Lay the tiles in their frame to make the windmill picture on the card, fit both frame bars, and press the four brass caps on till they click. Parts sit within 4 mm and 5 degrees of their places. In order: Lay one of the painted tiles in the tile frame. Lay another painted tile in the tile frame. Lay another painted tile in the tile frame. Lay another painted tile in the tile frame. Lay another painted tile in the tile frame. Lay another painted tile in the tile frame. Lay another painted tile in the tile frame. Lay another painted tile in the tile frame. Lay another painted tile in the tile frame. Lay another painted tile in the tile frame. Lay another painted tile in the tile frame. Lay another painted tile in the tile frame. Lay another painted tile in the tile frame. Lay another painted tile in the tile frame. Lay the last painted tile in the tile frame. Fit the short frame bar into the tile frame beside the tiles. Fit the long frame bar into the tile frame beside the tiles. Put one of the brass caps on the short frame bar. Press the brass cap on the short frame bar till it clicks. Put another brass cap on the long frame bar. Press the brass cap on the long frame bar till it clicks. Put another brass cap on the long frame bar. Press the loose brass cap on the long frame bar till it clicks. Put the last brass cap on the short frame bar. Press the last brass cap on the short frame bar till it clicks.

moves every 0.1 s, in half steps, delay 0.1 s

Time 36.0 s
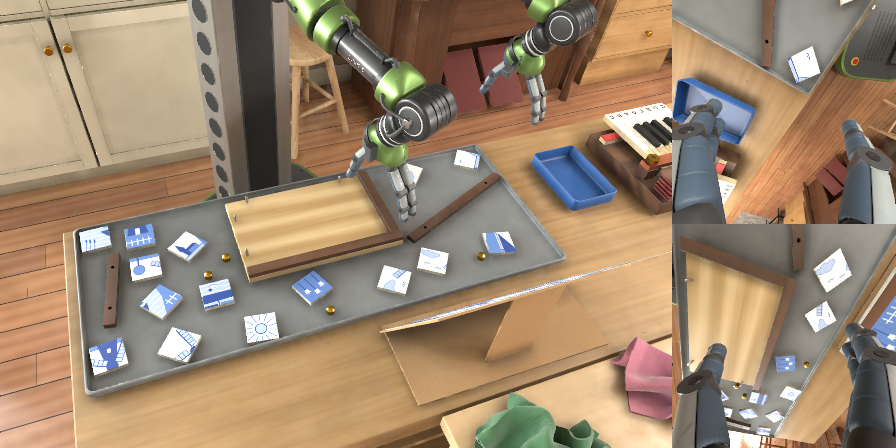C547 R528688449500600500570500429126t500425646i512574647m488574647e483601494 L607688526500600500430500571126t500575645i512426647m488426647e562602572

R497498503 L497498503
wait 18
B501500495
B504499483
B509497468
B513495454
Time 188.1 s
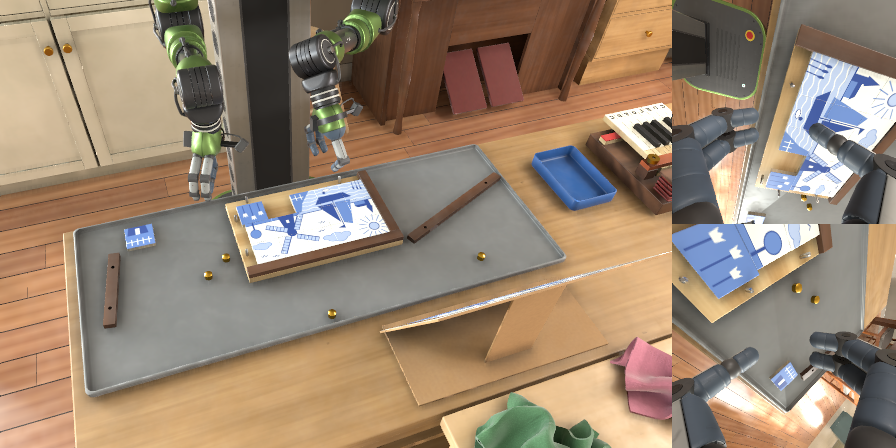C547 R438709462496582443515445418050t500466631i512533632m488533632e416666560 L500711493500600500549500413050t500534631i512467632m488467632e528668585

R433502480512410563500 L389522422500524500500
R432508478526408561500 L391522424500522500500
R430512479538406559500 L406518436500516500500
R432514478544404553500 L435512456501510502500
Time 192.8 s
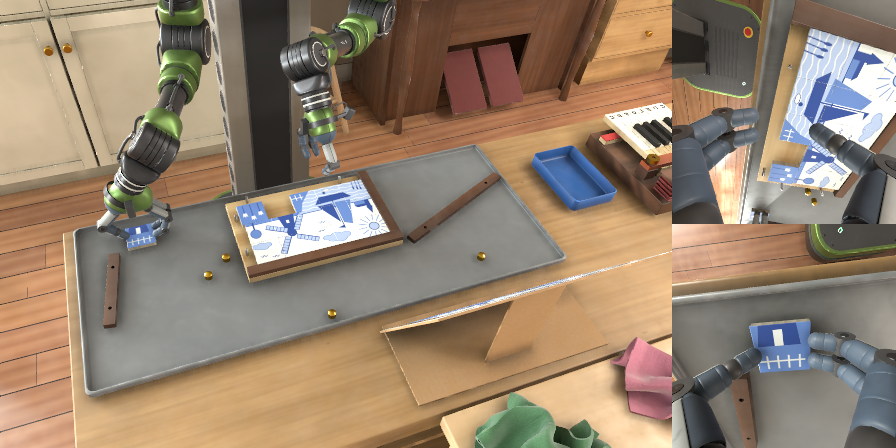C547 R406730452501600500594499533045t500469629i512531631m488531631e422668544 L499710491500600500548500412050t500534631i512467632m488467632e527668583

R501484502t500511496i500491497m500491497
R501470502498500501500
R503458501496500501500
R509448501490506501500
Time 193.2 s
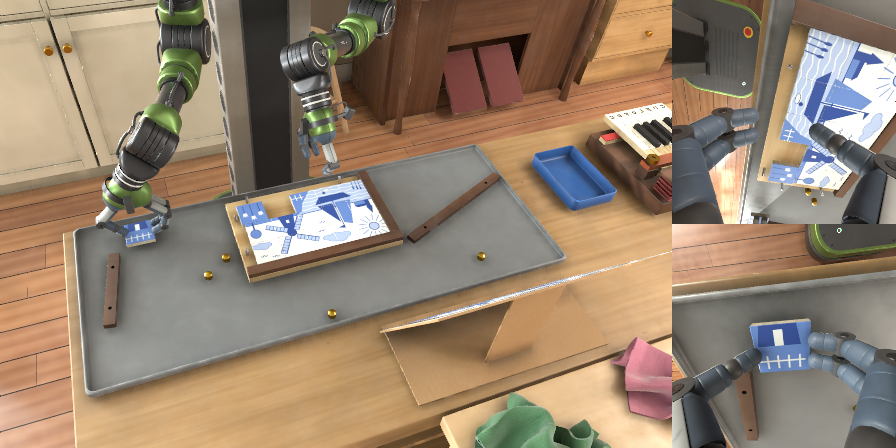C547 R406725452501600499594500533045t500470629i512532631m488531631e422668545 L499710491500600500548500412050t500534631i512467632m488467632e527668583

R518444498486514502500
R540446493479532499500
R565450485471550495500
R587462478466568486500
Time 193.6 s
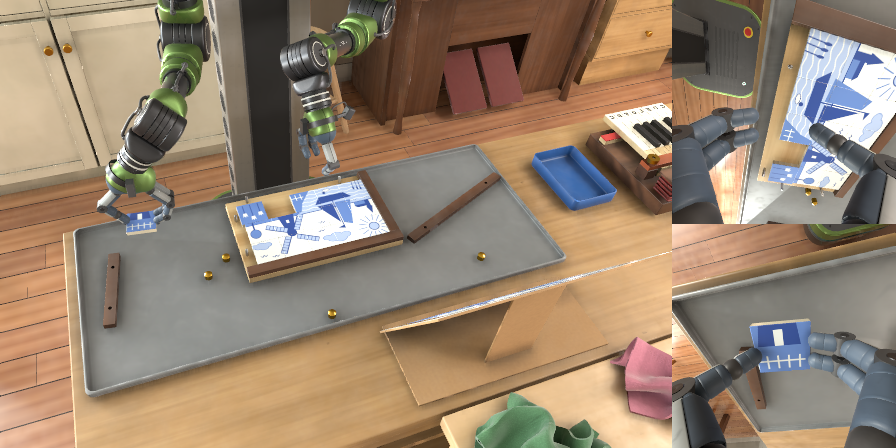C547 R412716451500599486599502517045t500470629i512532631m488531631e422668547 L499710491500600500548500412050t500534631i512467632m488467632e527668583

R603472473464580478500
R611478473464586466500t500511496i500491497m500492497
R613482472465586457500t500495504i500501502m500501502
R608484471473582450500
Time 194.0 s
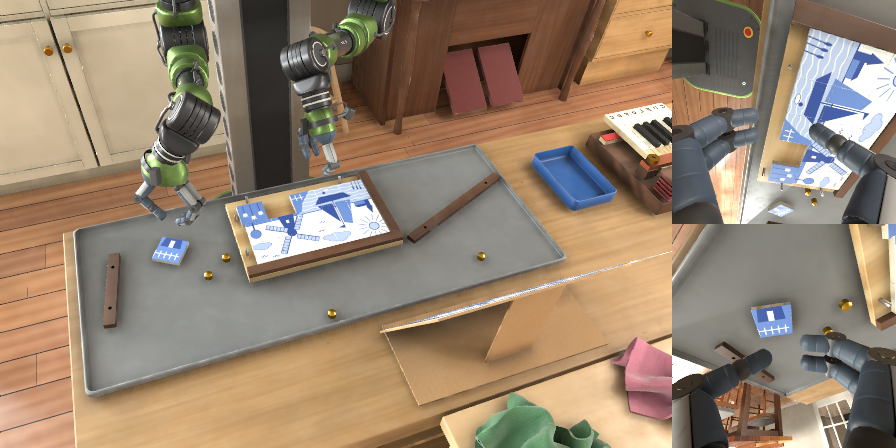C547 R429712445503594466596487474026t500480625i512523628m488523628e421668543 L499710491500600500548500412050t500534631i512467632m488467632e527668583

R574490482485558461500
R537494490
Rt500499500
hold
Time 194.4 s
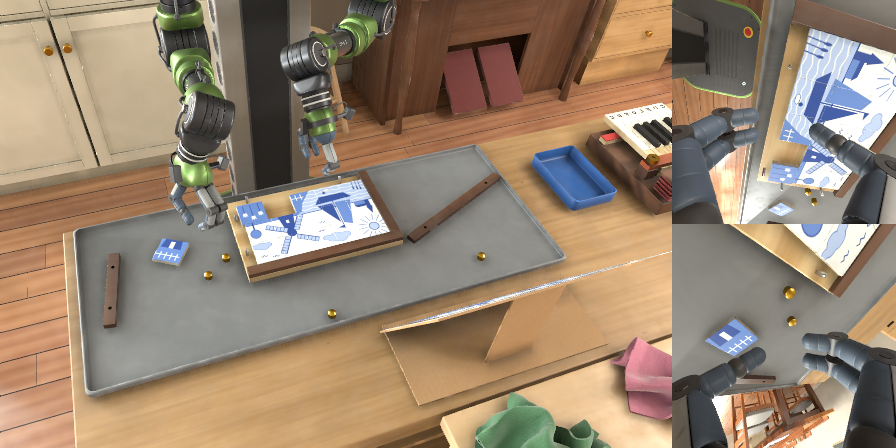C547 R441710442509589455578466448036t500473630i512526630m488526630e423668539 L499710491500600500548500412050t500534631i512467632m488467632e527668583

R501500502
hold
R501498502t500499500i500502500m500502500
R499498503501498502500t500493502i500507502m500508502
R496498501501494504500
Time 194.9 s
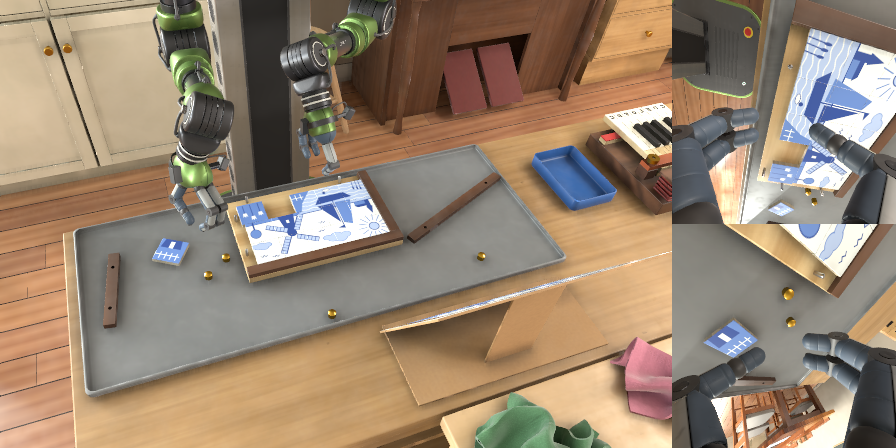C547 R441710442509589455578466448040t500471630i512528631m488528631e423668539 L499710491500600500548500412050t500534631i512467632m488467632e527668583

R492500502504478511500t500495501i500505501m500505501 L495500497
R488504502506460519500 L485502492500504500500
R482506502509440529500 L460510475500508500500
R475508502512424536500 L431518455500514500500
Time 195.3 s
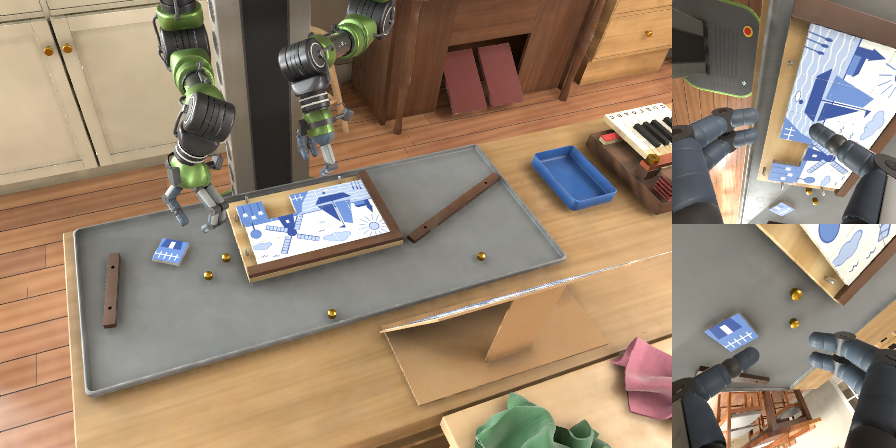C547 R439711442509591460590476465050t500466631i512533632m488533632e423668539 L496711489500600500546500411050t500534631i512467632m488467632e526668581

R472508503512412538500 L411524438500518500500
R470510504514408537500 L401526433498518501500
R470510505516404535500 L418520447498514501500
R470508505516404531500 L445512465498510501500
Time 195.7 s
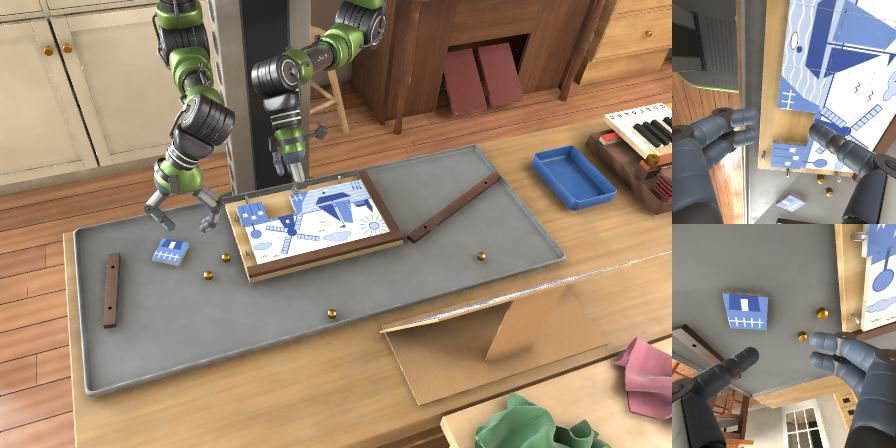C547 R434713442507596474598498519050t500466631i512533632m488533632e422668542 L480715478501600500537500407050t500534631i512467632m488467632e518667568

R470508505516402529500 L474506483
R470508505516402524500
R472508505517402520500
R470508504518402515500
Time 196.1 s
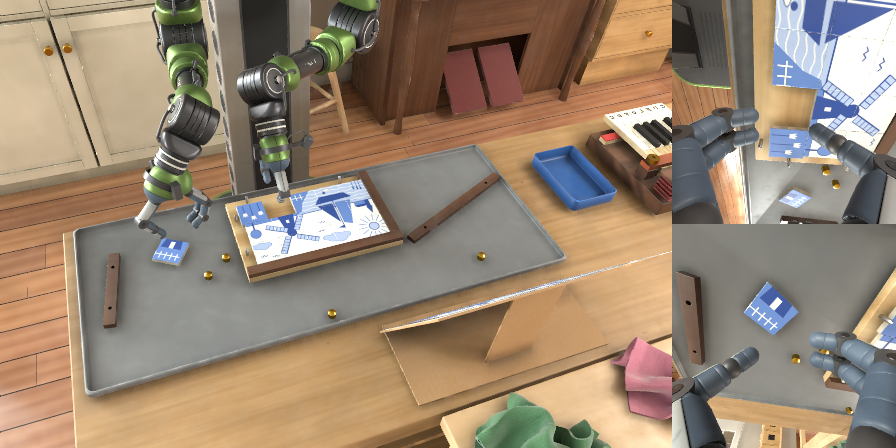C547 R429715443504599488569506572050t500466631i512533632m488533632e421668547 L476716476501600500535499406050t500534631i512467632m488467632e516667565

R472508503516410512500
R475506502513422508500
R484504501510442505500
R490502501508464504500
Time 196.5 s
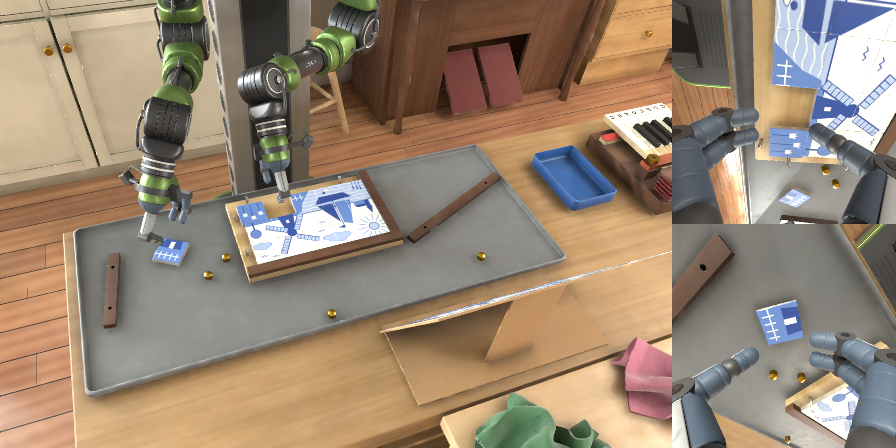C547 R424716443501600499526501597050t500466631i512533632m488533632e422668547 L476716476501600500535499406050t500534631i512467632m488467632e516667565

R494500502503482501500
hold
R499498504
R501498504
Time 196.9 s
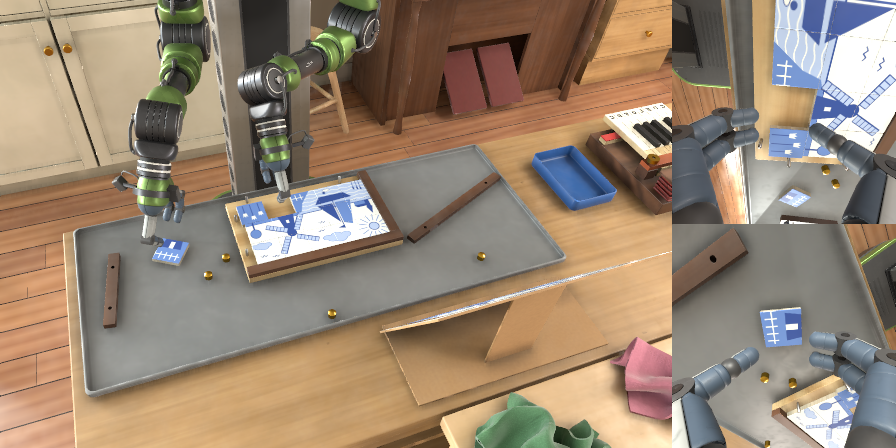C547 R423716443501600500518500598050t500466631i512533632m488533632e422668547 L476716476501600500535499406050t500534631i512467632m488467632e516667565

hold
hold
R501522502 L504498505
R501554502503502501500 L511496509500498500500
R501568502 L533492523500494500500
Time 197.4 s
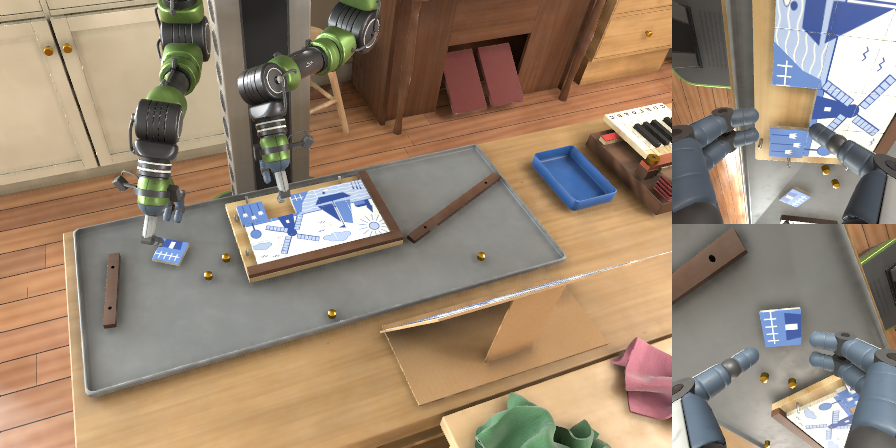C547 R423719444501600500518499598050t500466631i512533632m488533632e422668547 L477716476501600499535499406050t500534631i512467632m488467632e517667566

R501560502 L557488540500490500500
R501542502 L587482562500484500500
R501528504 L609476578500480500500
R501516504 L613476581500478500500
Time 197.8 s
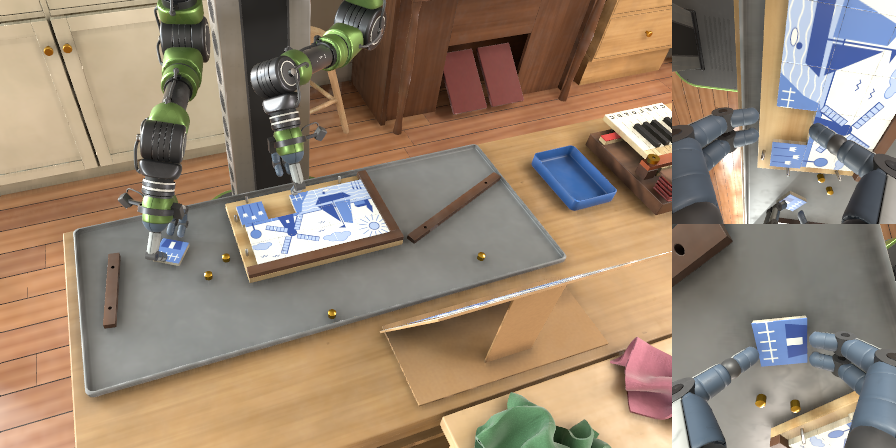C547 R423728443500600502519498598050t500466631i512533632m488533632e422668546 L485714482500600500540499408050t500534631i512467632m488467632e522668572

R501510502t500501498i500499498m500499498 L601478572500478500500
R501506502t500505499i500495499m500495499 L574484554502482499500
R501506502t500505499m500495499 L544490532502488499500
R501504502500500500500t500505500i500495500m500495500 L521496514
